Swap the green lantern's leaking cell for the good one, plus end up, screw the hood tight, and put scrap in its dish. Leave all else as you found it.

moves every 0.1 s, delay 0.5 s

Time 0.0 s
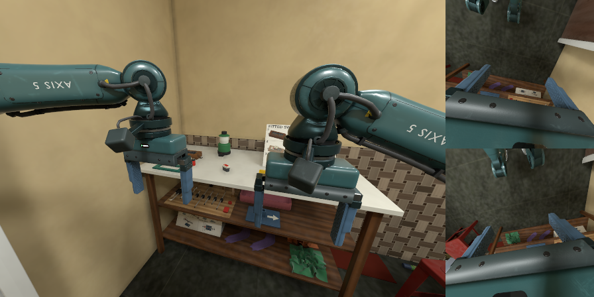C517 R530548299499600500405499530110e596523275 L469543317500600500404500529110e401497286 E517518

hold
R500497500 L500497500
R500490500e500491500 L500490500e500491500
R500482500e500482500 L500482500e500482500
R500476500e500477500 L500476500e500477500
R500475500e499476500 L500475500e501477499
R500477500e499478500 L500478500e501478499
R500482500e501481500 L500483500e500481501
R500490500e502486500 L500489500e499485502
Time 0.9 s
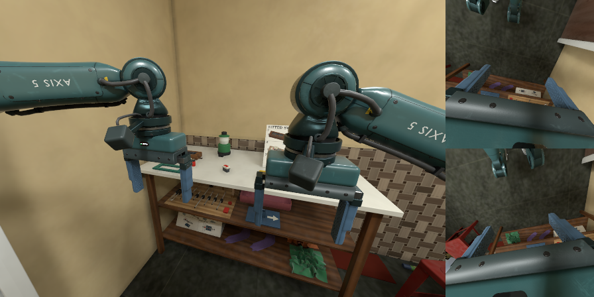C517 R530547299499600500405499530110e596523275 L469542317500600500404500529110e401498286 E517518

R500497500
hold
hold
hold
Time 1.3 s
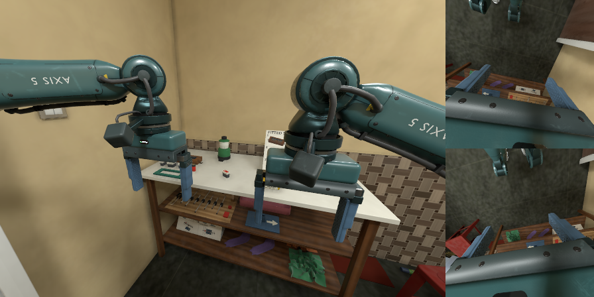C517 R530547299499600500405499530110e596523275 L469542317500600500404500529110e401497286 E517518

hold
hold
L499499501500499499500
L497498503501498498500
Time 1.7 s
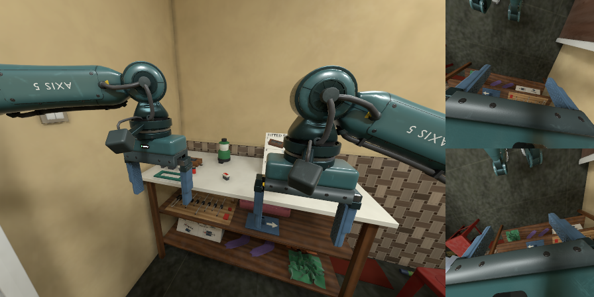C517 R530548299499600500405499530110e596523275 L469543317500600500404500529110e401497286 E517518

L494497505502496497500
L492496507502495495500e490504491
L490495509502493493500e487505488
L488493511503492492500e484508488
L485493513504491491500e482511487
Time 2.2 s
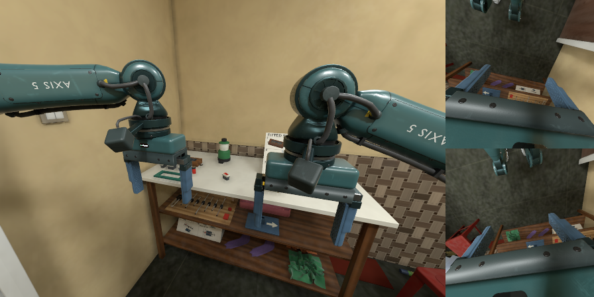C517 R530548299499600500405499530110e596522275 L468542318502600501404502527110e400497285 E517518

L483493514504490489500e480515485
L482493515504489487500e479519485
L481493516504488485500e478522485
L481494517504488484500e478526486
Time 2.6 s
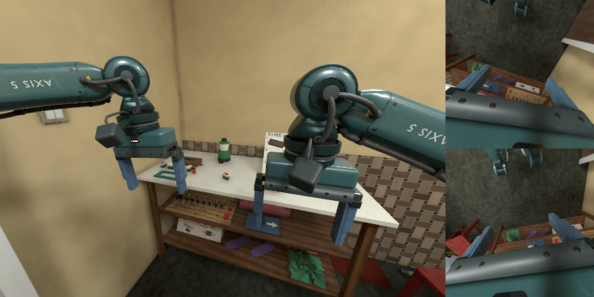C517 R530548299499600500405499530110e596522275 L463540322512599506402511517110e394500281 E517518

L482496517504489483500e480530488
L483497518503489482500e482533490
L485498519503490481500e484537493
L489500520503491480500e487540497
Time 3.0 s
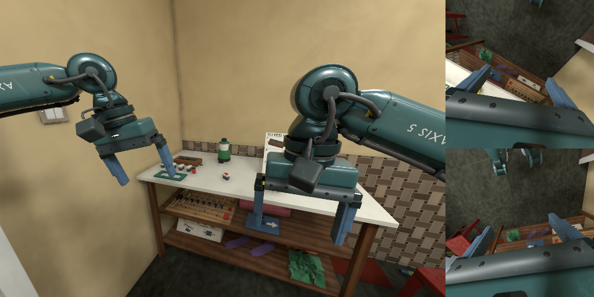C517 R530548299499600500405499530110e596522275 L456537328528595514404528504110e385508275 E517518

L494501520502493479500e490544501
L501502521502495478500e495544507
L508502522502496478500e500545513
L517500522501498479500e505545519
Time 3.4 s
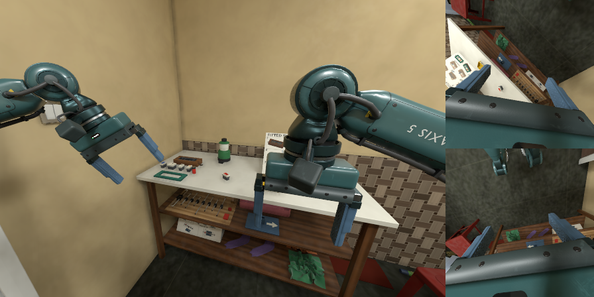C517 R530548299499600500405499530110e596522275 L449536336550583525416553491110e377522271 E517518

L526499521501500480500e512541525
L536495519501503480500
L542495516501506483500
L547498512501509489500e527523536
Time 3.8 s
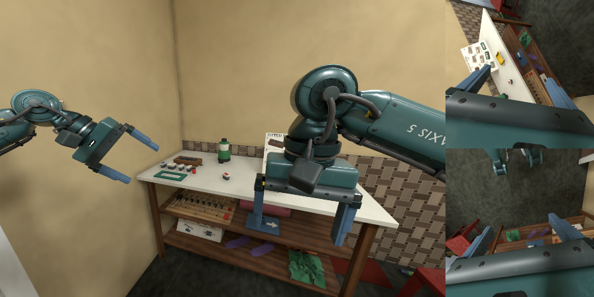C517 R530548299499600500405499530110e596522275 L449536345571562532438578487110e375541273 E517518

L548507507501512498500e528513535
L545517502502514506500e527504532
L541525497503517512500e527498530
L538528494504518515500e526490528
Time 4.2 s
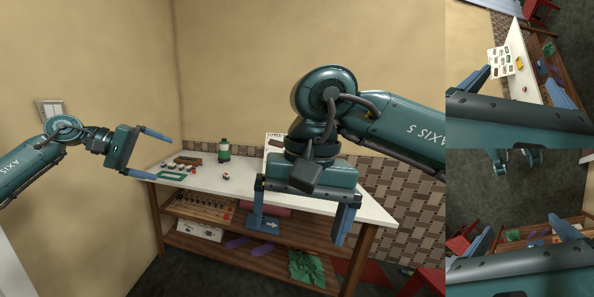C517 R530548299499600500405499530110e596522275 L463535353587539529462592489110e382558286 E517518

L535527492505518517500e527486527
L531523491506518518500e528484525
L527521491507517518500e528480523
L522519491507517519500e526478519
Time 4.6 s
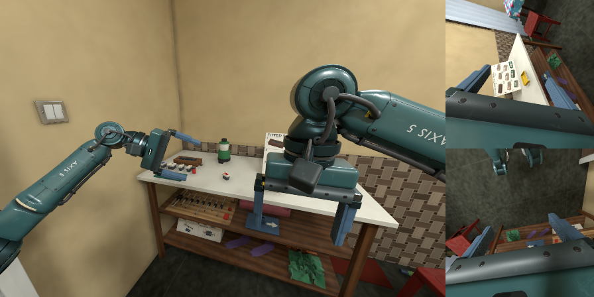C517 R530548299499600500405499530110e596522275 L482542354589544511456590500110e395561300 E517518

L516517493507516520500e525476516
L512514495508515520500e524473514
Re500500500 L507511497508513520500e523471511
L503508498508511519500e521472508
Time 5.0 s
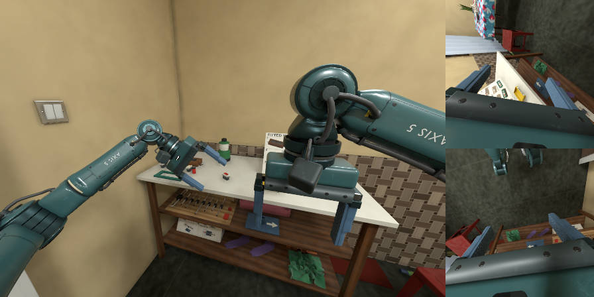C517 R530548299499600500405499530110e596522275 L497552351575566493437574522110e407553311 E517518

L499505500507510518500e519472505
L496503502507509518500e518473503
L494500504507507516500e517476502
L494498504506506515500e516478501
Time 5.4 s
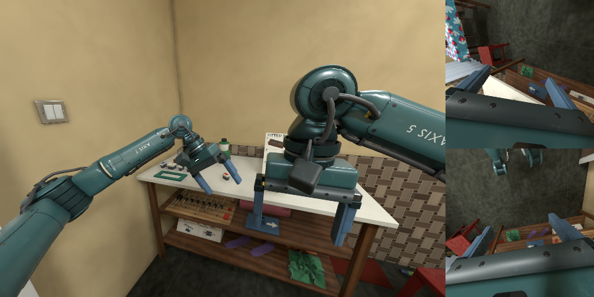C517 R530548299499600500405499530110e596523275 L502559348546588487425546547110e418542318 E517518

L493497504505505513500e514480500
L493496504505504512500e510482498
L493496504504502510500e508486498
L494496503503502508500e507488498
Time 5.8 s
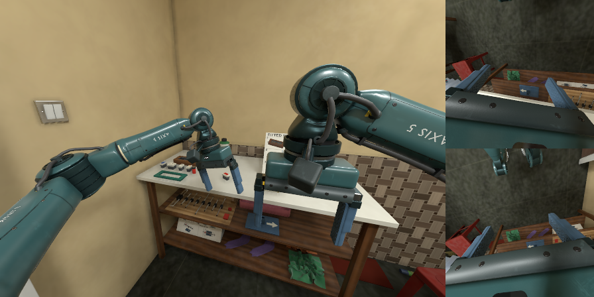C517 R530548299499600500405499530110e596522275 L501560349524597492423524559110e425531319 E517518

L496497502502501505500e504490498
L497498501501501503500e502495499
L499499501501501502500
hold
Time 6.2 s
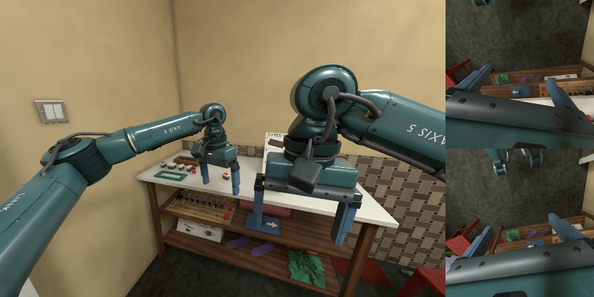C517 R530548299499600500405499530110e596522275 L498558351504600498424505565110e430523319 E517518

L500500500
hold
hold
R501506506502500499497e502497498 L500500500500500500460
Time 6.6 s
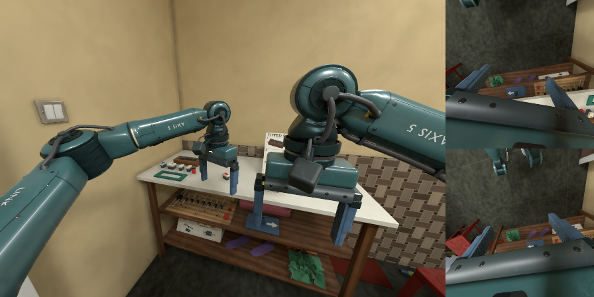C517 R530548299499600500405499530110e596522275 L497558351500600500425500566110e432521318 E517518

R502513514505500498491e504493495 L499500500500500500460
R504520523508500498500e504489493 L499500500500500500460
R505526530510500497493e504491494 L500500500500500500466
R506531535513501496500e501499499
R506535539514501495493e501509503
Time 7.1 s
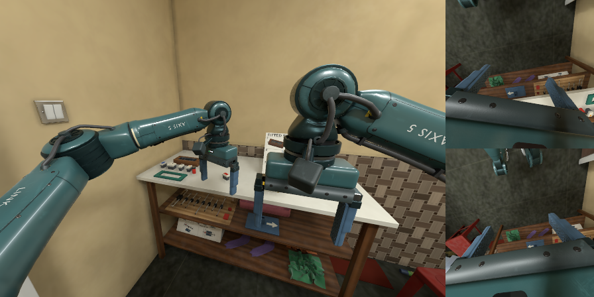C517 R530549300500600501405499530107e596522274 L497558351500600500425500566108e432520318 E517518

R506536540514500495500
R507535540514500496493
R507535540515501496500
R506536540515501495493
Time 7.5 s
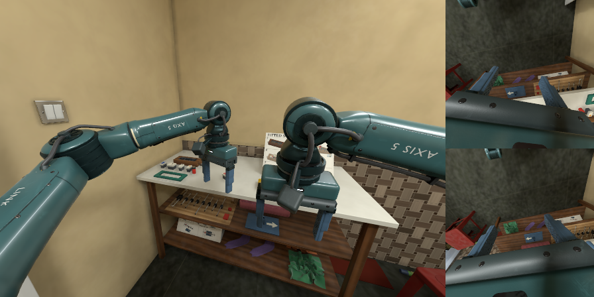C517 R533560312505599516405500531094e598519273 L496558351500600500425500566072e431521318 E517518

R505535540515500495500
R505534539514500496494
R506532536513500496500
R505527532512501496500
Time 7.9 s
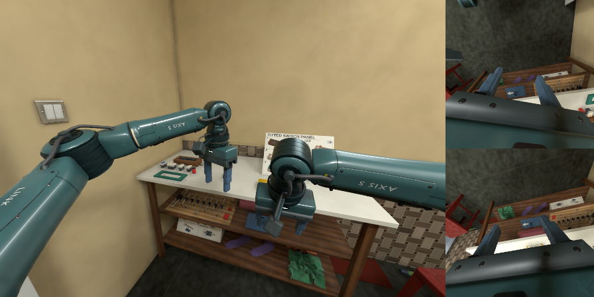C517 R536575329512593535405500532080e597526275 L496558351500600500425500566065e431520318 E517518

R503520524510500497500
R501514516507500499500
R501507508
R500503502501500500503
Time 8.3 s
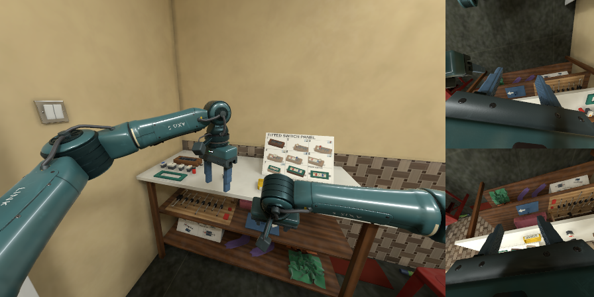C517 R539590346518583553405500532067e593534279 L496558351500600500425500566065e432520318 E517518

hold
R499500500500500500497
hold
hold
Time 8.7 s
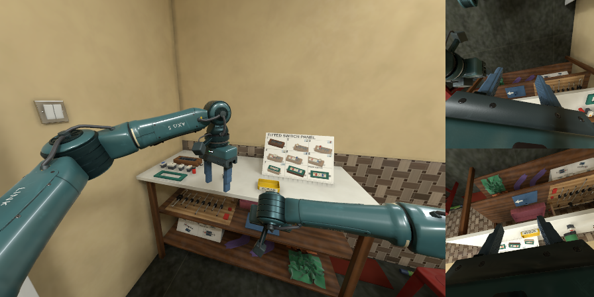C517 R540596353521577561405500532067e591538281 L496558351500600500425500566065e432520318 E517518

hold
B501501500
B505503500
B510507500
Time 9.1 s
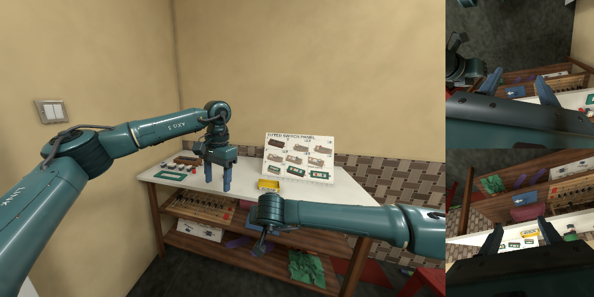C517 R539596353521577561405500532065e591538281 L496558351500600500425500566065e432520318 E517518

B515510500
B520514500
B526517500
B531521501
B535524501
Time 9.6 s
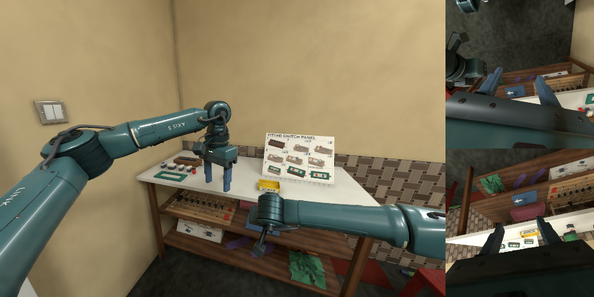C517 R539596353521577561405500532065e591538280 L496558351500600500425500566065e432520317 E517518

B539527500
B542529500
B546531501
B548533501
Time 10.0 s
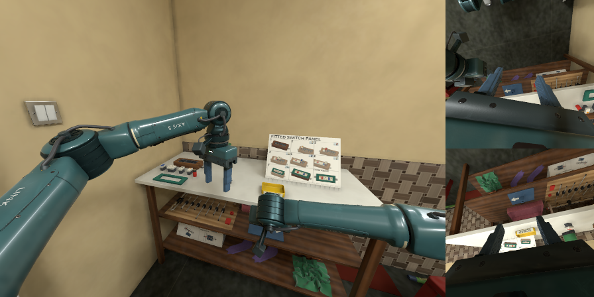C517 R539596353521577561405500532065e591538281 L496558351500600500425500566065e431520318 E517518

B552535500
B554537500
B555537501
B556538501
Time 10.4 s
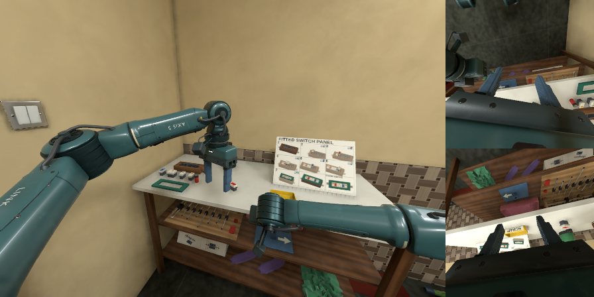C517 R540596353521577561405500532065e592538278 L496558351500600500425500566065e432520315 E517518

B557539501
B558540501
B558539501
B558538500
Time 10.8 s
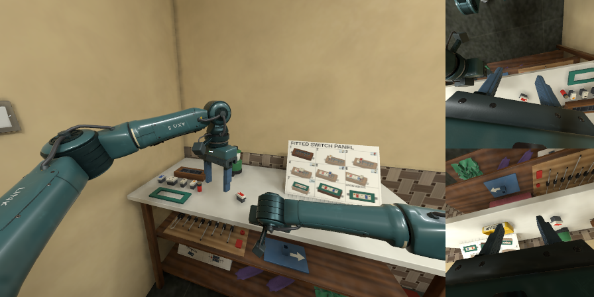C517 R540596353521577561405500532065e592538277 L496558351500600500425500566065e433520315 E517518

B556538500
B554537500
R500500500 B552535501
B549533501
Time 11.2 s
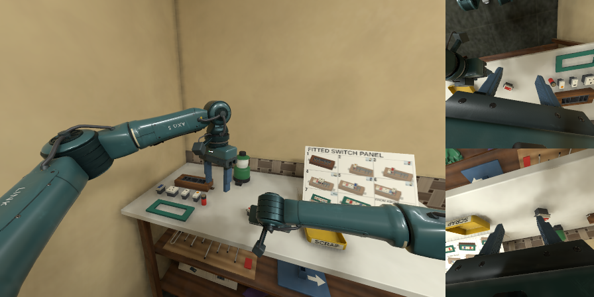C518 R540596353521577561405500532065e592538277 L496558351500600500425500566065e433520314 E517518

B546532501
B543530500
B539527500
B535523500
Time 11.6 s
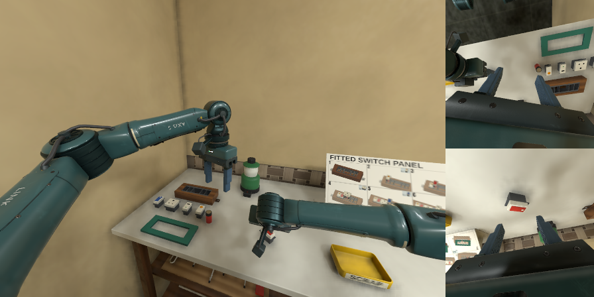C517 R540596353521577561405500532065e591538281 L496558351500600500425500566065e432520318 E517518

B530520501
B526518501
B521515500
B516511500
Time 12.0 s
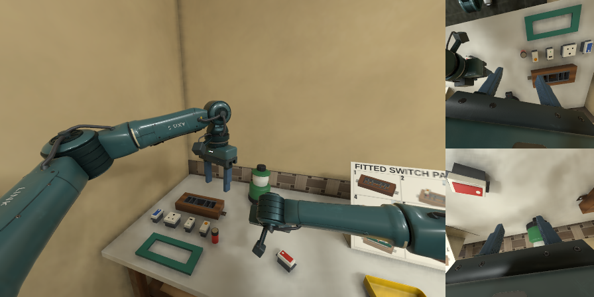C518 R540596353521577561405500532065e592538278 L496558351500600500425500566065e432520316 E517518

B511507500
L500499499
hold
hold
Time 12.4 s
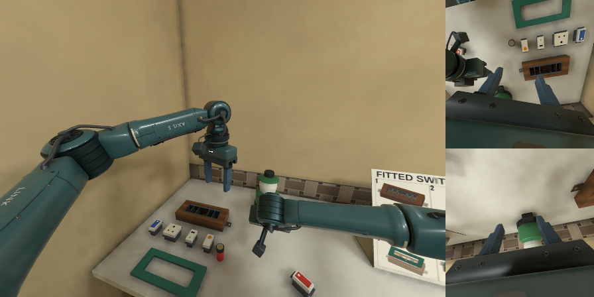C518 R540596353521577561405500532065e591538280 L496558351500600500425500566065e432520317 E517518

hold
hold
E497503
E479520
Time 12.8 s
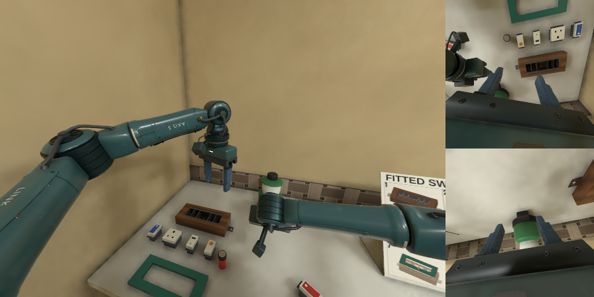C518 R540596353521577561405500532065e591538281 L496558351500600500425500566065e431520318 E517518

E449546
E421572
E409583
E420574
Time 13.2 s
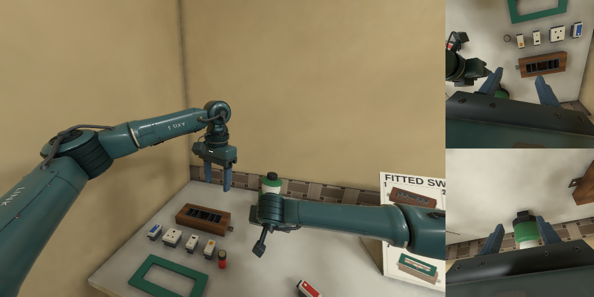C518 R539596353521577561405500532065e591538281 L496558351500600500425500566065e431520318 E517518

E449547
hold
hold
hold
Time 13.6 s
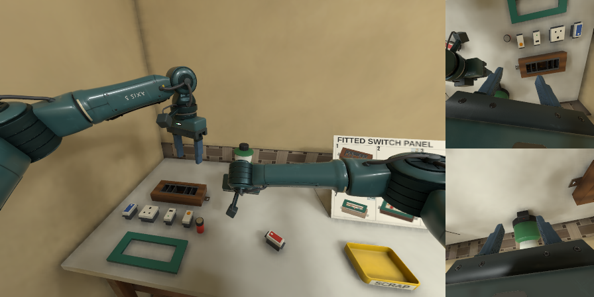C532 R503590361504577564400500506065e572532305 L462551348500600500410500543065e409514298 E502532

hold
hold
hold
R499503506
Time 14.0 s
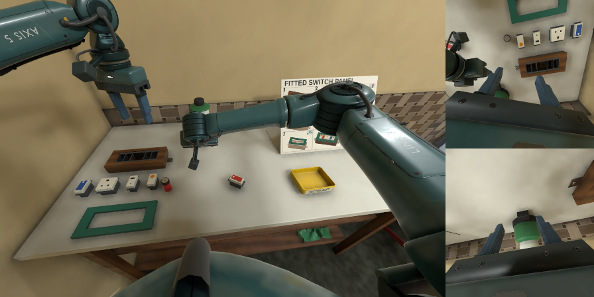C541 R480586362492577564401500488065e557528319 L442548342500600500404500527065e397511284 E492541

R497506514500501500503
R495511523
R495514530500501500495
R494517535500501500500
R493519537500501500492
R494521532
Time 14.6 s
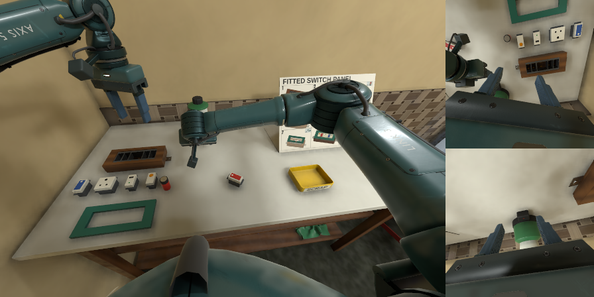C541 R478588366493577564401500489068e556529319 L441548341500600500404500527065e397510283 E491541

R497521524
R499517516
R499513511501500500497
R499509507501500500507
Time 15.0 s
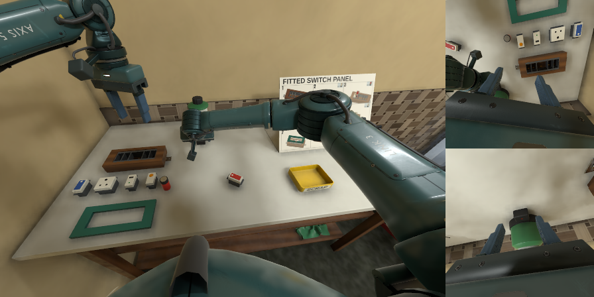C541 R476594379494577564400500491059e548535319 L441548341500600500404500527065e397510283 E491541

R499506504
R500503503
hold
R500500500
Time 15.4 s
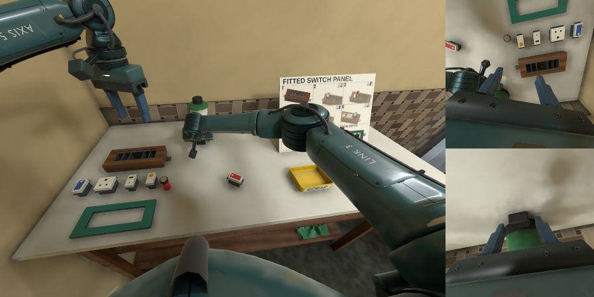C541 R475602388494576564400500491056e543540318 L441548341500600500404500527065e397510283 E491541

R500499500500500500475
hold
R500500500
hold
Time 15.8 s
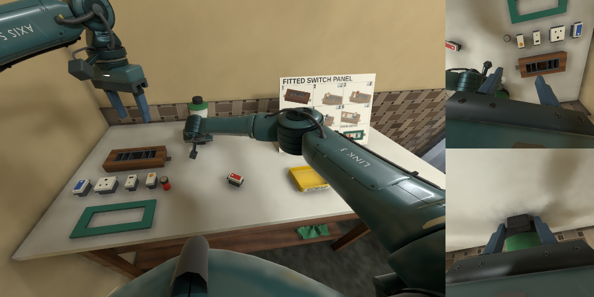C541 R475603389494576564400500491056e542542318 L441548341500600500404500527065e397510283 E491541

hold
hold
hold
hold
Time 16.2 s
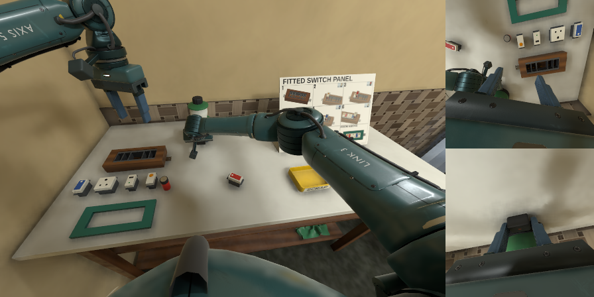C541 R475603389494576564400500491040e542542318 L441548341500600500404500527065e397510283 E491541

R501500493 L506500502
R502500486 L512500505
R503500478 L518501507500501500500
R504500473 L522501508500502500500
R504500468 L525501509
R505500464 L527500511500501500500
R505500462 L527501511500501500500
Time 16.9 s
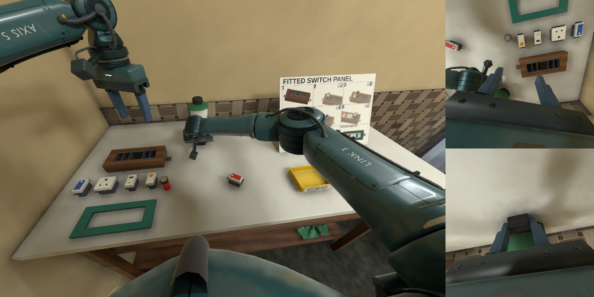C541 R476603385494576564400500491039e544541318 L445548343500600500404500527065e399510285 E491541

R505499463 L527501511500502500500
R505499463 L527501511
R505499462 L528501510501501500500
R505499464 L527501510501501500500
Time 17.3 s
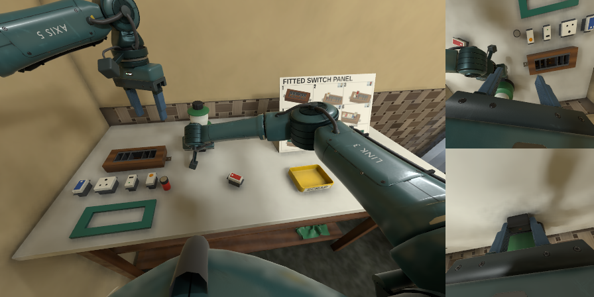C541 R477603372494576565400500491039e550538319 L454548347500600500404500529065e408510290 E491541

R504499466 L527501510500502500500
R503499472 L525501510
R503499477 L522501509501501500500
R502499484 L517500507
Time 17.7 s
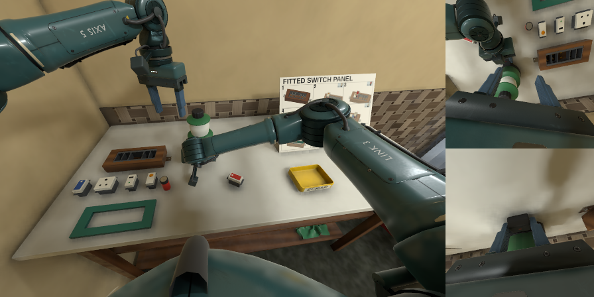C541 R480603354494576565400500491039e554537319 L468549352500600500405500531065e419510295 E491541

R501499490 L512500505
R500499495 L507500503
hold
hold
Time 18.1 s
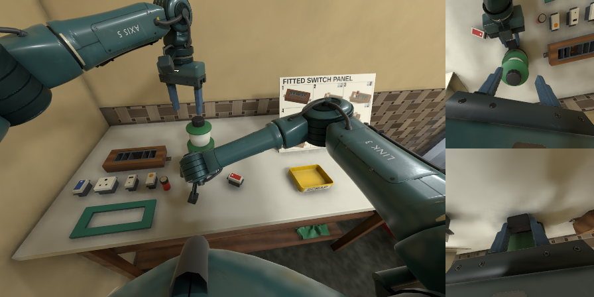C541 R481603343494576564400500491039e555537319 L477549355500600500406500533065e431510298 E491541

hold
L500507501500501500497
L500515503500501499493
L500523503
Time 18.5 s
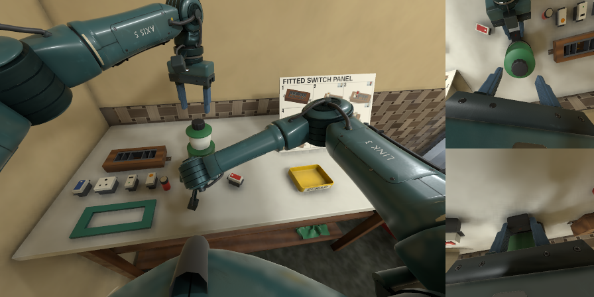C541 R482603341494576564400500491039e555537319 L480549357500600500406500533065e436510299 E491541

L500526502
L500524501
L500517500
L500511500
L500508500500500500503
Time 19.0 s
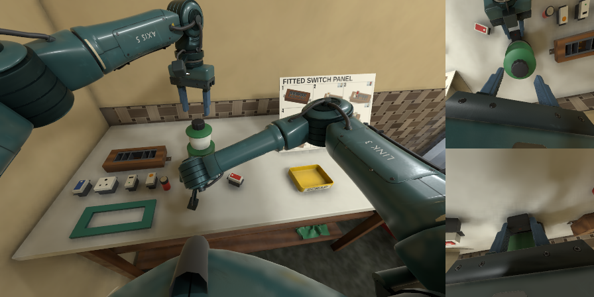C541 R482603341494576564400500491039e555537319 L480555358500600500406500534058e434513300 E491541

hold
L500501500500500500495
L500500500500500500471
hold
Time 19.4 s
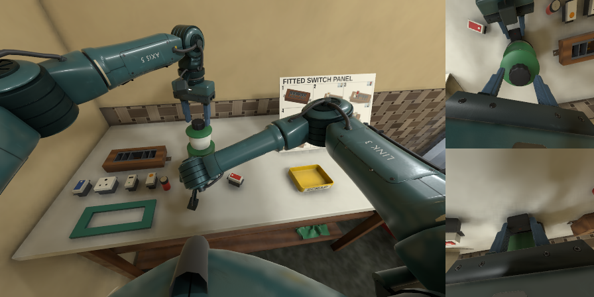C541 R482603341494576564400500491039e555537319 L480562358500600500406500534058e433517300 E491541

hold
hold
hold
hold
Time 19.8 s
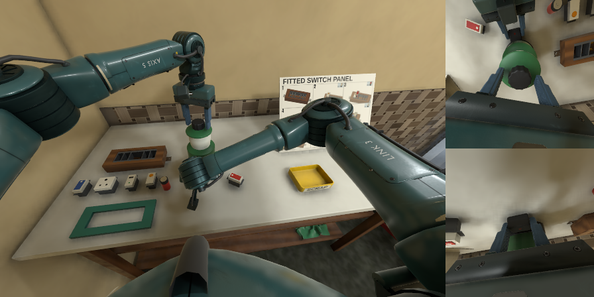C541 R482603341494576564400500491039e555537319 L480564358500600500406500534051e433518301 E491541

hold
hold
L501499499
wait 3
L500499499500478500500
L501499499500455500500e501494499
R500499499500500500500 L501499499500447500500
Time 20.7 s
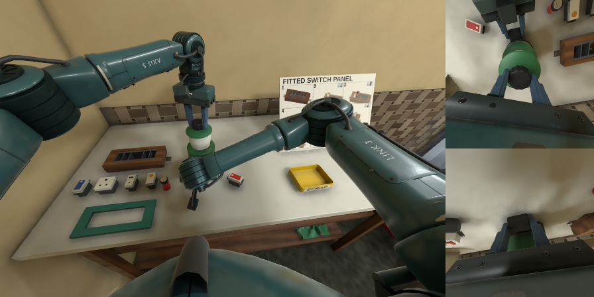C541 R482603341494576564400500491039e555537319 L480564358500600500406500534040e433518300 E491541

L501499500500446500500
L500499500500446499500
L500499500501447499500
L500499500501447500500
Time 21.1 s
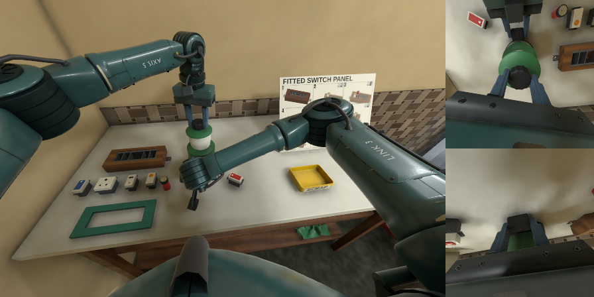C541 R482604341494576564400500491039e555537319 L480564358500600500400500503040e433517300 E491541

R500499500 L501499500501447500500
L501499500501447500500
L500499500501447500500
L500499500501446500500
